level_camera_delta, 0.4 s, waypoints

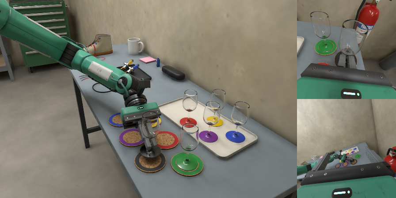R -267 77 238, 83 7 55, 52 23 -82, 110. L 3 415 495, 31 44 -84, -94 -1 -35, 7. Camera 468, 0 48 88, 100 1 0

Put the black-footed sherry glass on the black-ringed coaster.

R500500500500500500500 L499501498500500500494
